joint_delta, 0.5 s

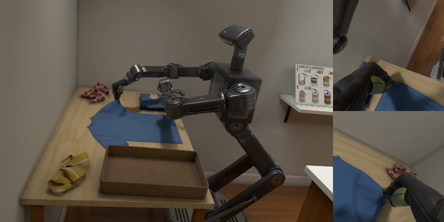R joints 68 46 -67 86 -141 79 -116, 612 -314 70, 2 -3 -100, 90 -44 3, 0, tips 15 39 126, 22 50 126, 3 48 124, -13 47 121, -28 49 109. L joints 72 -6 -86 86 93 -61 -37, 284 -220 51, 0 -5 -100, 54 84 -4, 0, tips 13 -47 124, 23 -50 126, 4 -49 125, -12 -47 122, -27 -50 109. Torso joints 343. Base. Camera 600 1413 722, -16 -91 -38, -98 12 13

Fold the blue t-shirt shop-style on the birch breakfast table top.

R505505497522496488479500t504536483i497480491m502493496r500500500l500500500 L498521496532480530535500t502500499i498502499m500500500r500496500l500497500 B500500500
